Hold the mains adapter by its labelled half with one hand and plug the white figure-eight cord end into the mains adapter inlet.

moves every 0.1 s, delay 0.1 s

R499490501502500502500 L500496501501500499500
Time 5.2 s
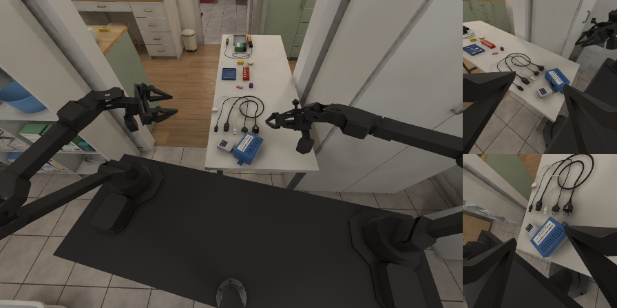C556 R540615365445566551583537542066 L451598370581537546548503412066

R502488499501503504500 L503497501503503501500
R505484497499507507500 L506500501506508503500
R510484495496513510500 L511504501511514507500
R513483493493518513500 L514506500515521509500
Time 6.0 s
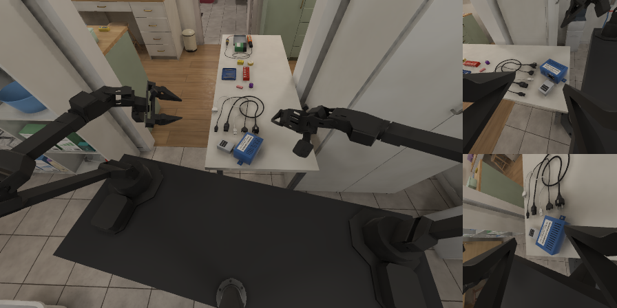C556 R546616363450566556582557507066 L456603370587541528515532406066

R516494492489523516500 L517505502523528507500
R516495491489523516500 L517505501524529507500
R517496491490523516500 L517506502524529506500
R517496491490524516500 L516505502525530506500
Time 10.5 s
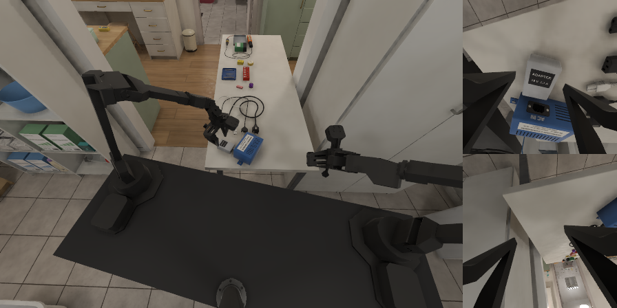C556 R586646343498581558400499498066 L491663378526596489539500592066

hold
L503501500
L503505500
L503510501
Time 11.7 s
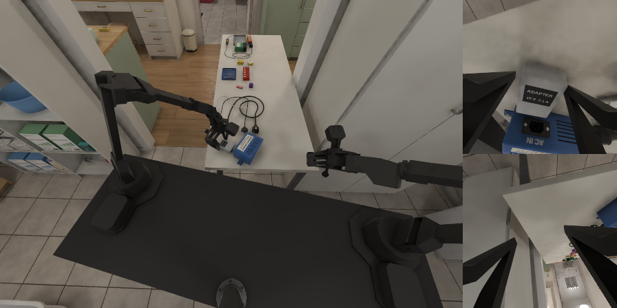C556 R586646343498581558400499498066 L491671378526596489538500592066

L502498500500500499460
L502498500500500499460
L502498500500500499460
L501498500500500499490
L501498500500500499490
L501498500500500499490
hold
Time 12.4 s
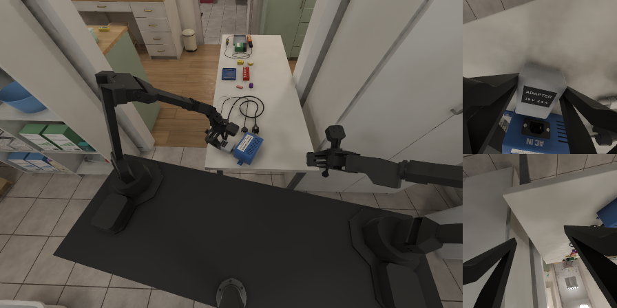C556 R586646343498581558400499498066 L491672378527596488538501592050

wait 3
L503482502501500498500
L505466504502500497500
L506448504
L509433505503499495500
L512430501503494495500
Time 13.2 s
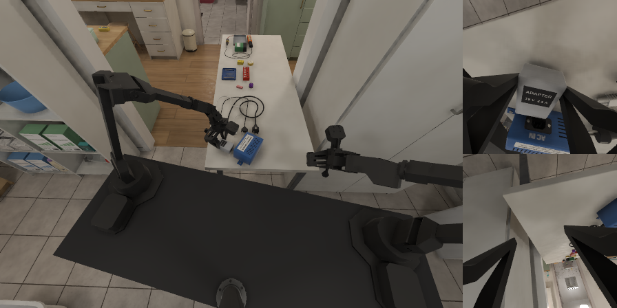C556 R586646343498581558400499498066 L491668378526596487538502592050

L517435496502488496500
L527453490501478497500
L537472486500470498500
L544485483500465498500
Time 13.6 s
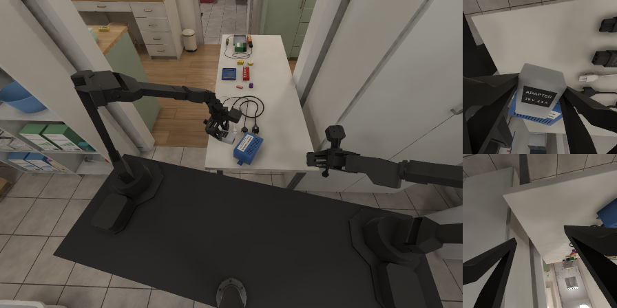C556 R586646343498581558400499498066 L494652377528596490525503597050

L547489484500463497500
L546493484500462498500
L546493485500462499500
L546492485500462500500
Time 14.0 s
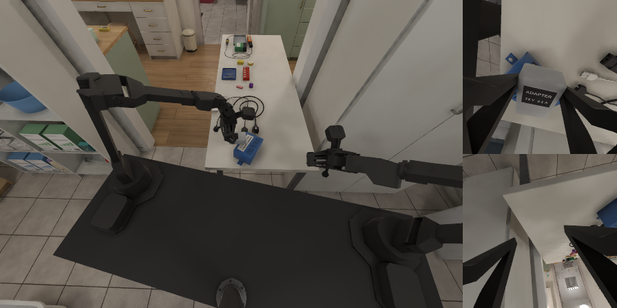C556 R586646343498581558400499498066 L506650371529596500481506598050

L547492484500463500500
L548492484500463500500
L549491484501463500500
L550490485501462500500
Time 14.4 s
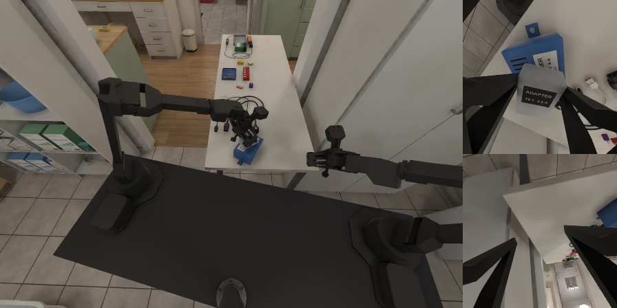C556 R586646343498581558400499498066 L519651365523597510438507578050

L549489487501462500500
L550489488500462500500
L551491490500462500500
L547500492500465500500
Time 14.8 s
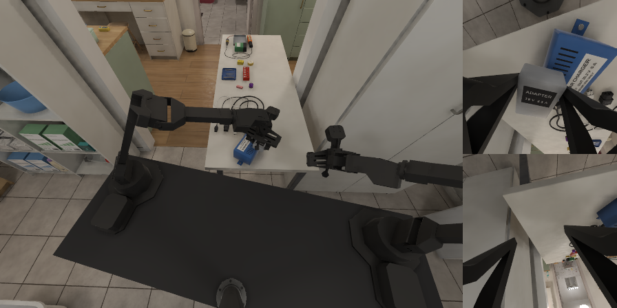C556 R586646343498581558400499498066 L534651360514597518410505543050

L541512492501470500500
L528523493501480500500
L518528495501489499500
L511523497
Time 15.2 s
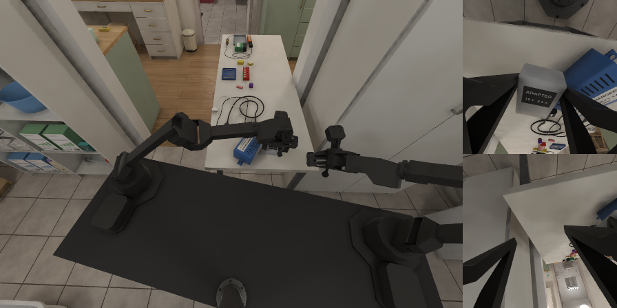C556 R586646343498581558400499498066 L547657358504598521400503507050

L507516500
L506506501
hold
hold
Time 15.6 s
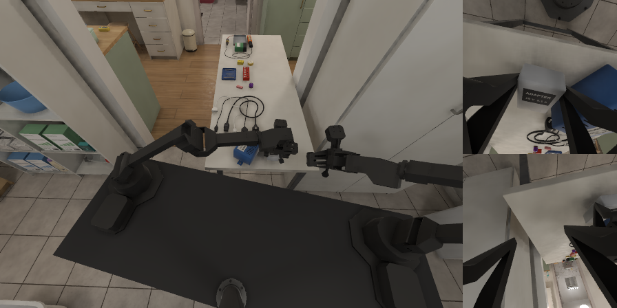C556 R586646343498581558400499498066 L549666357504598522400503504050

hold
L505486501506500495500
L507481501510500493500
L508482499514500492500
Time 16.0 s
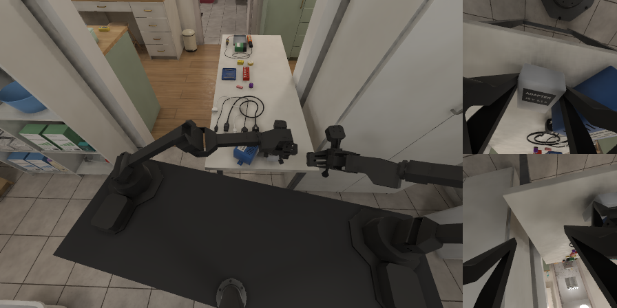C556 R586646343498581558400499498066 L549667357503597523400503503050

L509481498515501491500
L507493497512501494500
L503506499507501497500
L503504501504501498500
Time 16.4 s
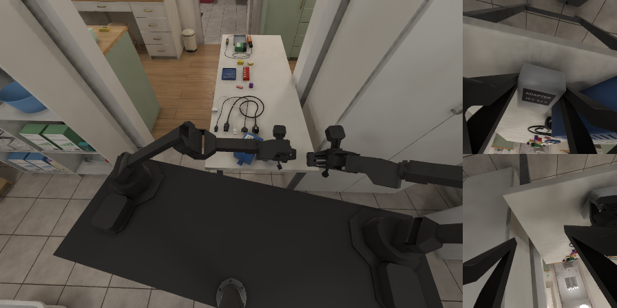C556 R586646343498581558400499498066 L549671357505593536400505503050

L502503502502501499517
L503496502
L504489501501500498500
L506479501501500496500
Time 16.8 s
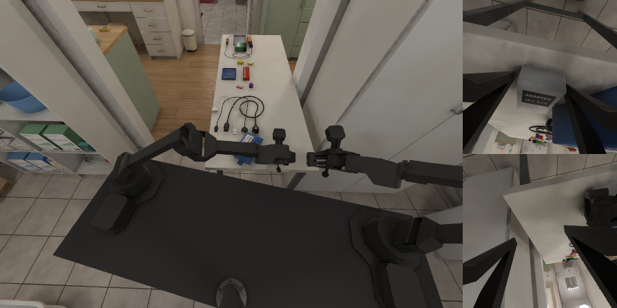C556 R586646343498581558400499498066 L549674357506592538400505504066

L507470501501500495500
L508460501
L507449502
L506431504500500493500
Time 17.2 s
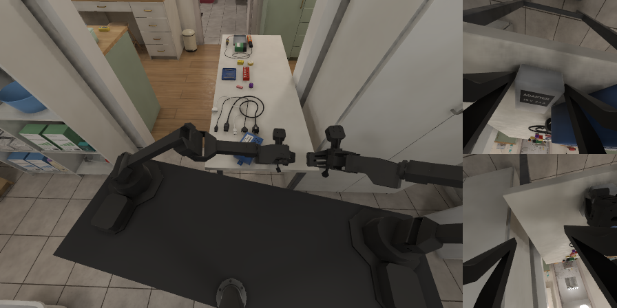C556 R586646343498581558400499498066 L548673357505592538400503504066

L502419507
L492419517497500491500
L482428528495499490460
L470445541493499489460
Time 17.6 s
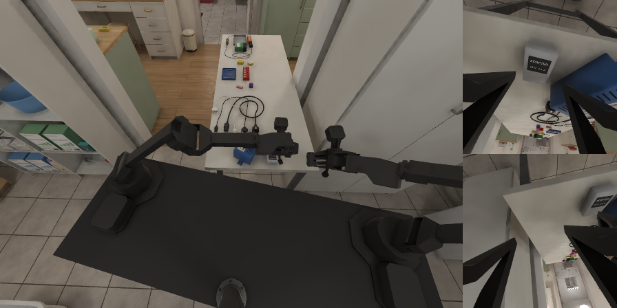C556 R586646343498581558400499498066 L547657358508593536400506506063

R497497501 L464460550491498487473
R488497504500501501500 L460470553490498487500
R476496508500502501500 L459475552490498486500
R459495514500503501500 L459478550490498486500
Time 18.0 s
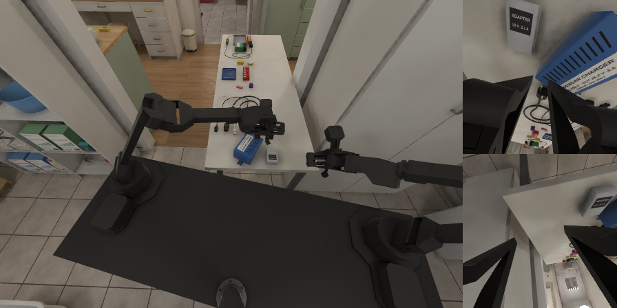C556 R585647343498582557400499498066 L535650373516595526401515503021

R447496518500503501500 L460479550491498486500
R441502519500503501500 L461481550491498486500
R439507518500503501500 L461485551491497487500
R439509517501503501500 L460496551490497488500
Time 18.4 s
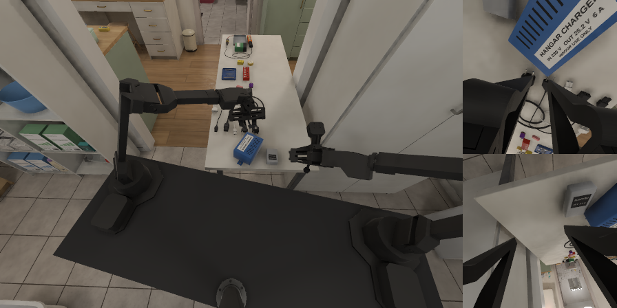C556 R570648348500582557400499502066 L521649389526596515403526500021

R440510516501503501500 L460507550490497490500
R446510516502503501500 L465513545491497491500
R454511516 L473515537493497492500
R465511514 L481517526494498494500
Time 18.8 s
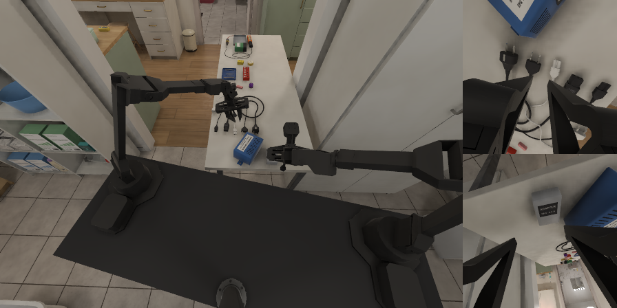C556 R553653353503582556400499505066 L508653404534594505406534495021

R475509512 L488514517496498495500
R484505508 L494507511
hold
R493495504502500502500 L500498503
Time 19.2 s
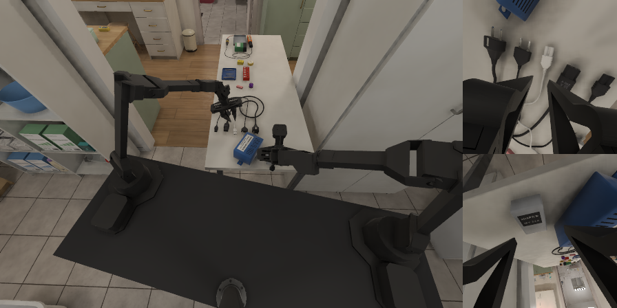C556 R546658355503582556400500506066 L503659410537593501408537492021

hold
hold
R500500503499501502500 L503499503499499498500
R505506503496502503500 L505503504
R509510503494503503500 L507509505497498498500
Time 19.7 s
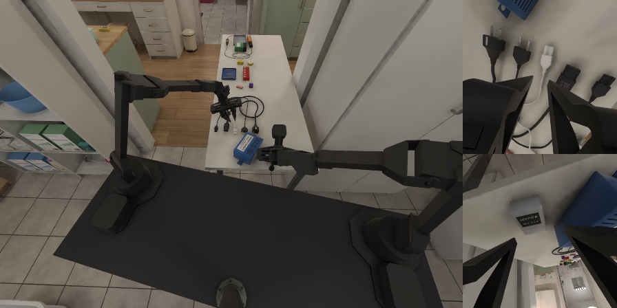C556 R546658355503582557400499507066 L503659410538593501408538491021

R511511504494503503500 L509511506497497497500
R507507503 L509511506497496497500
R503503501498501502500 L508509505497497498500
hold
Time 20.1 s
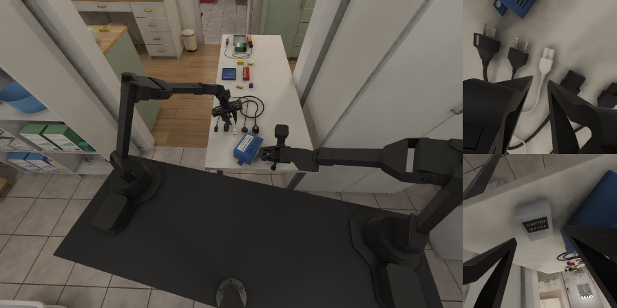C556 R549662356503586551401497510066 L505665410538592497408537487021

L505497506500498498500
L504494505
hold
R499498502 L503494505
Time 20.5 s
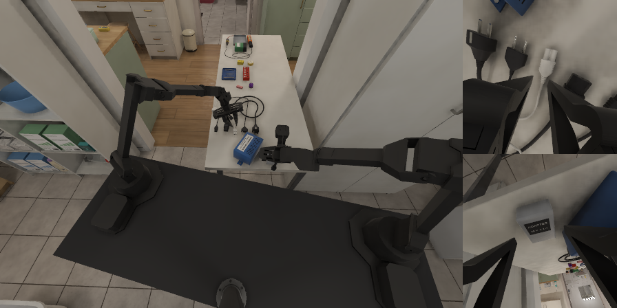C556 R549662356503586550401497510066 L505668410538592495408537485021

R499502503501500500500 L501499504501498498500
R499507505 L500505503
R499512505501501500500 L500509501
R499515505501501500500 L502510501
R499516504 L504506501
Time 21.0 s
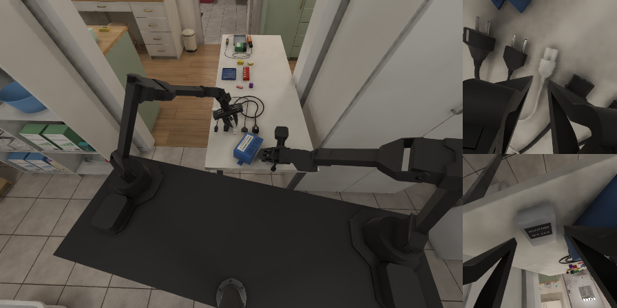C556 R549665356504586550401498511066 L506670410539592496409538484021

R499514504 L505503501501499499494
R499511504 L504500501
R500507504 L503500501501500499496
L502501501
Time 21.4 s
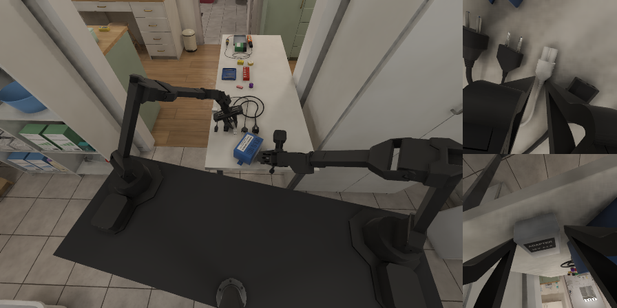C556 R549671357504586550401498512066 L506672410539592496409538483016

R500500503501500500460 L501501500
R500499502501500500460 L501502500
R499498502501500500460 L501503500
R499498502501500500490
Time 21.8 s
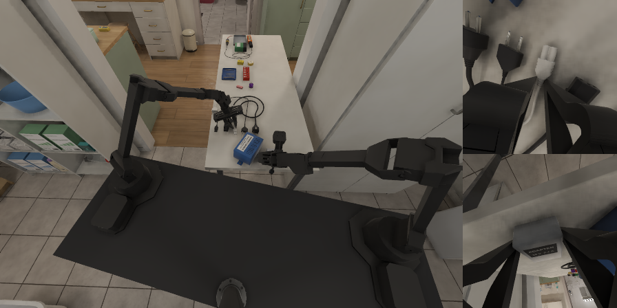C556 R550672357504586551401498512049 L506672410540592496409538483012

R499498502501500500490 L500503500500500500488
R499498502501500501490
hold
hold
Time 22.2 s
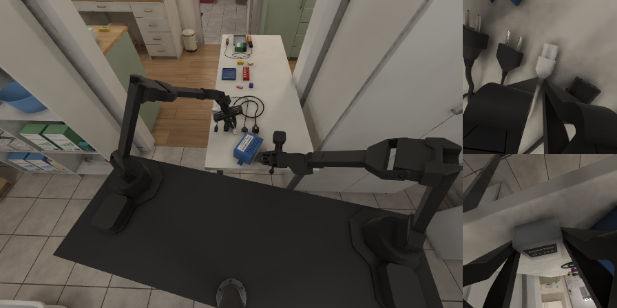C556 R549672357504586551401498511049 L506672410540592496409539483007

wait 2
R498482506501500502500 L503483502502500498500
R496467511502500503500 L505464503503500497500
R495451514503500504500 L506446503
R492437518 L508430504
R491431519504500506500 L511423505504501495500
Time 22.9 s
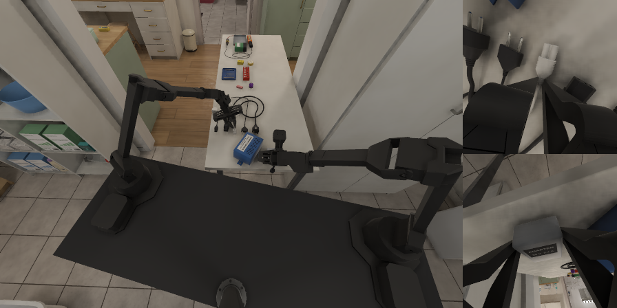C556 R550670358505587550401500510049 L505670410539592496409538482007

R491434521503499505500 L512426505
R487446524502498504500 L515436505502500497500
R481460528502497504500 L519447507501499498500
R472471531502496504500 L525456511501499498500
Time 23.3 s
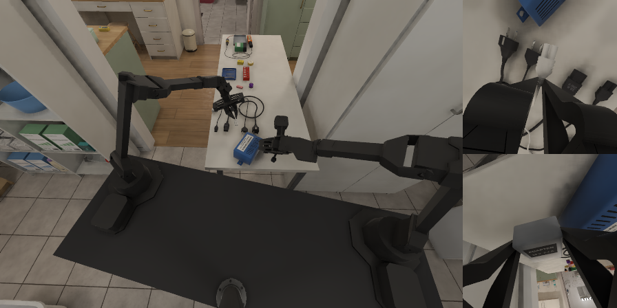C556 R548655363503586550400499508049 L507653411540592496410538482007

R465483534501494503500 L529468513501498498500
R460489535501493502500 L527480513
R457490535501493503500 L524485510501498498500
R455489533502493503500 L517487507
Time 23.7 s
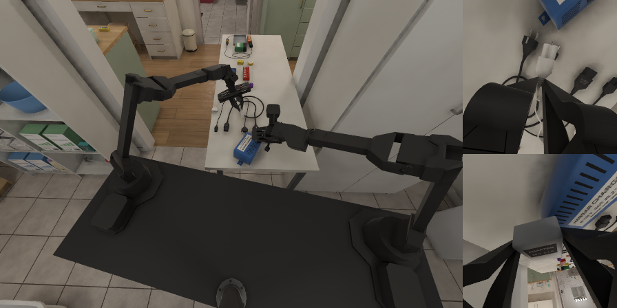C556 R539651373499586550400498502049 L514644414540591496410539478007

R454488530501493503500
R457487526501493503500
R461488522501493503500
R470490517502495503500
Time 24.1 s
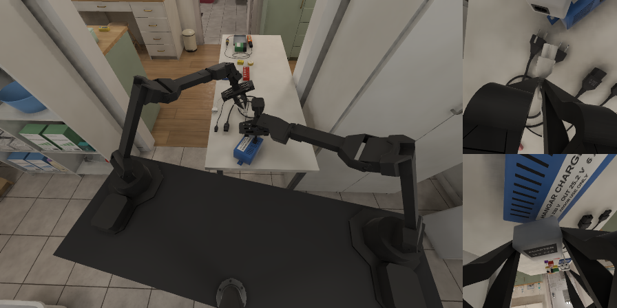C556 R526651382494587549400497493049 L518643416541591496411539477007

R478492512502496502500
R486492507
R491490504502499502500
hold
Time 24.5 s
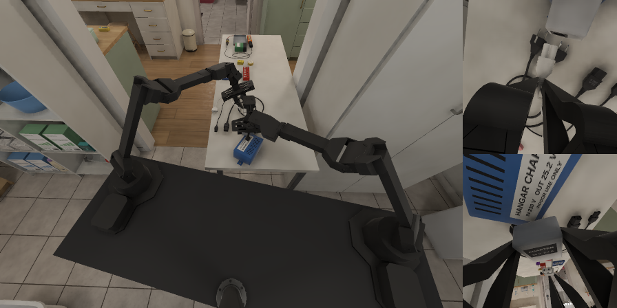C556 R519652386491587549401497488049 L518643416541591496411539477007

hold
hold
hold
hold
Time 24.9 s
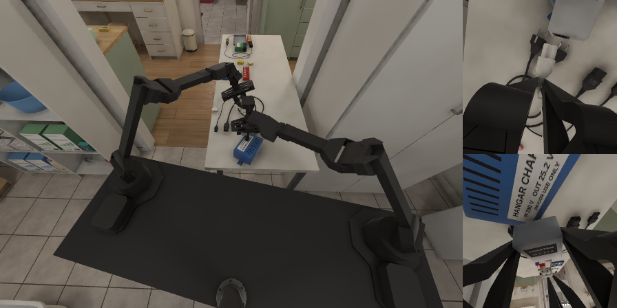C556 R518652386491587549401497488049 L518643416541591496411539477007

hold
hold
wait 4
R497471506503500504500
R498458510505499506500
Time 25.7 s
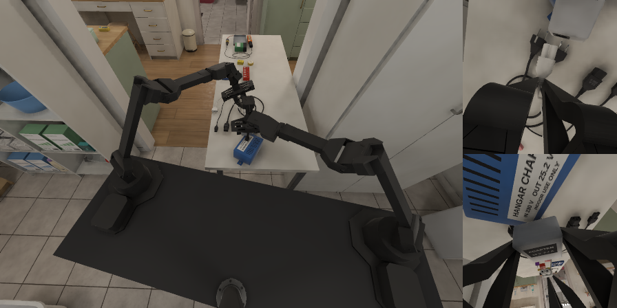C556 R518652386491587549401497488049 L518643416541591496411539477007

R498451513
R499449514506499507500
R499448514
R498453511505499507500
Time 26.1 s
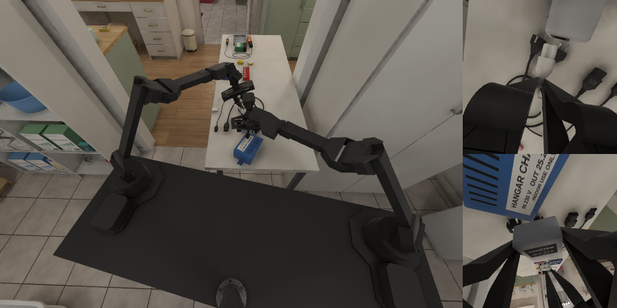C556 R518648387490586549401496486049 L518643416541591496411539477007

R497455508
hold
hold
hold
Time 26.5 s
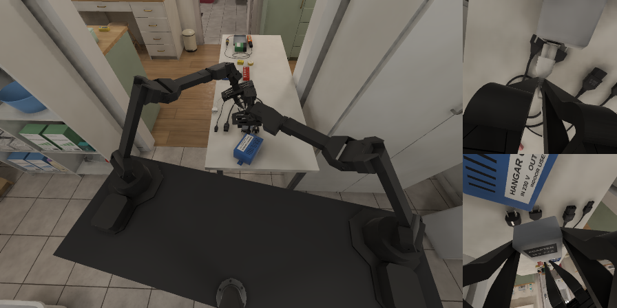C556 R519645389488586549401494486049 L518643416541591496411539477007

L503483499503501498500
L502478498504501497500
L502477496
L502477495503500496500
L503475495
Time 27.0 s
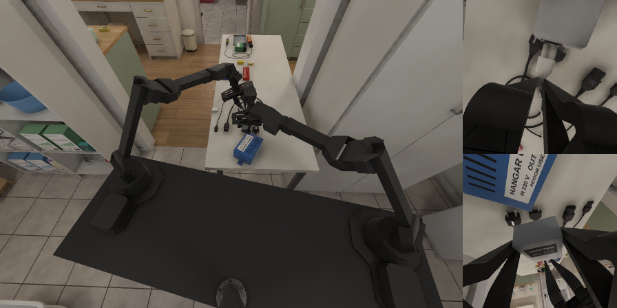C556 R518645389488586549401494486049 L517644415540592496410538478007

R498465505 L504476493503500496500
R503464510506501505500 L510476486502502496500
R509462517507503505500 L516476478501504496500
R515461524508504505500 L522474469502506497500
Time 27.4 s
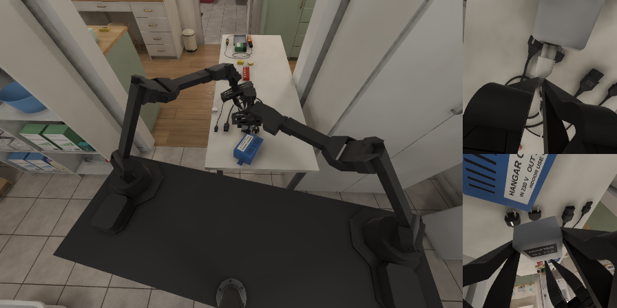C556 R518645389487586549401494485049 L517644415540591497411538477007

R520460530508504505500 L526472460503508497500
R521460531 L527473458502509497500
R522460531508505505500 L528476458500509496500
L528479458
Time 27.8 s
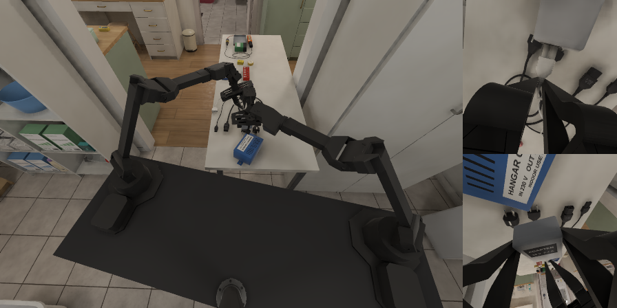C556 R518645389487586549401494484049 L517642414539592498410538478007

R522460531
hold
hold
hold
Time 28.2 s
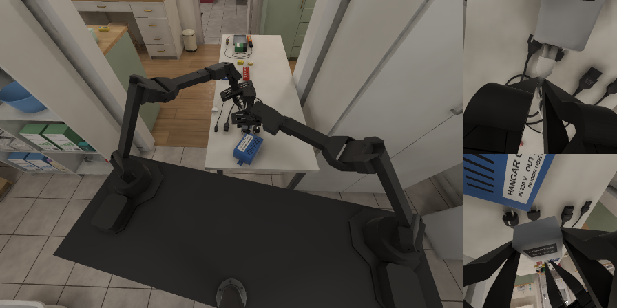C556 R518644389487586549401494485049 L517642414540592498410538478007

hold
hold
hold
hold
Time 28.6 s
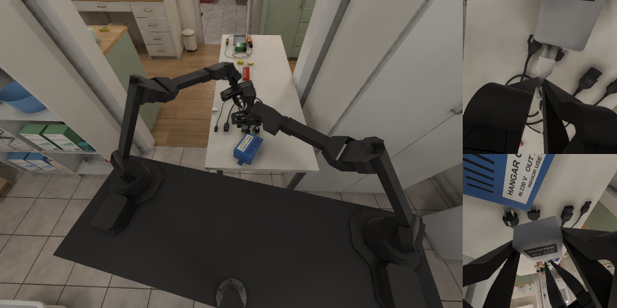C556 R518644389487586549401494485049 L517642414540592498410538478007

hold
hold
hold
hold
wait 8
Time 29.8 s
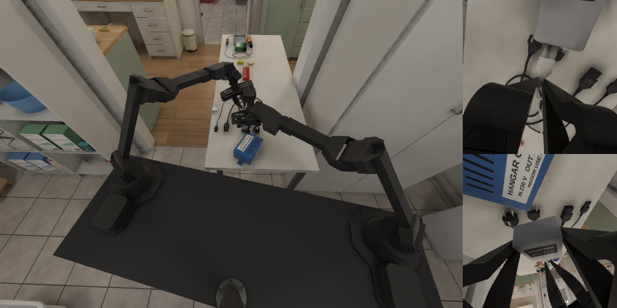C556 R518644389487586549401493485049 L517642414540592498410538478007

hold
L525483459498508496500
L523484458497508496500
L526487459
L530489459
L530488460
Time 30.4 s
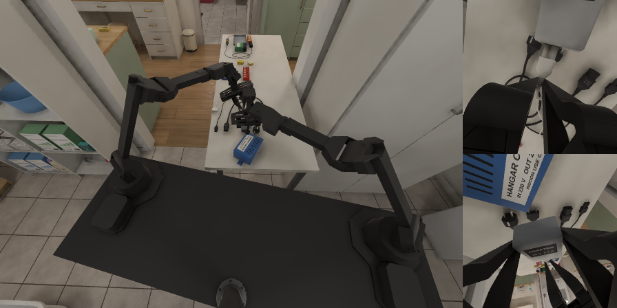C556 R517644388486586549401493485049 L516642414540592497410538478007

L529487460
L528486460
hold
hold
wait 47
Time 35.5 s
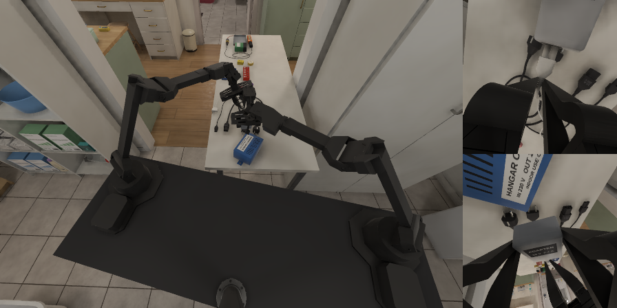C556 R517644389486586549401493485049 L516642414540592497411539478007

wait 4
R521463528507504504500 L523489467499507497500
R518464523 L518491473500506497500
R514466518506503504500 L514491479500504496500
R511466514506502503500 L511490484501503496500
R509465513506502504500 L510488488
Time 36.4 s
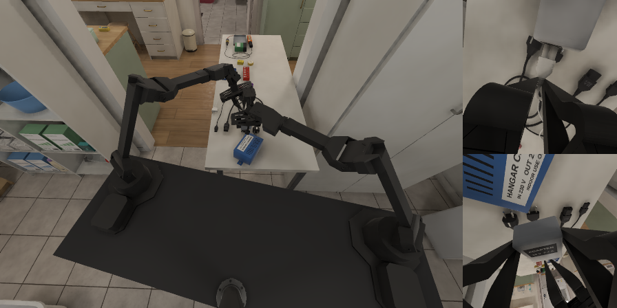C556 R517645388486586549401493485049 L516644414541591497411539477007

R509464514506502504500 L511485490502503497500
R511463517 L512483486501504497500
R514462521507503504500 L515482481501505497500
R519461527508504505500 L520482471500507497500
R524460533508506505500 L525482463499509497500
R525459534 L526482461
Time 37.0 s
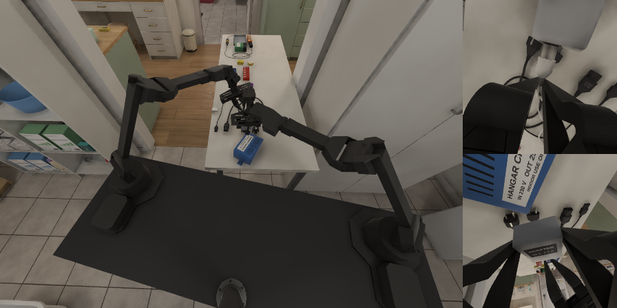C556 R517645388486586549401493485049 L516645414541591497411539477007

L527481460
L528480461
hold
R526460535
hold
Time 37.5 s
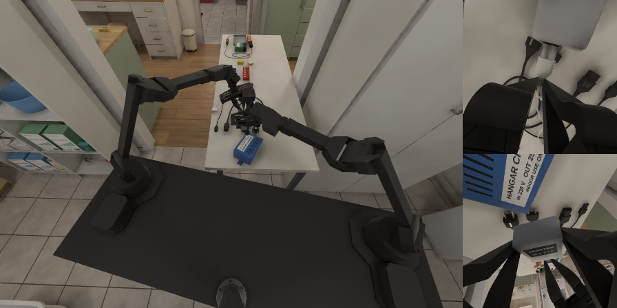C556 R517644388486586549401493484049 L516645413540591497411538477007

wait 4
R519463527507504504500 L523480475501506496500
R512465519506503504500 L518478488502504496500
R508466514505502504500 L514477497503502496500
R504468509505501503500 L510478503
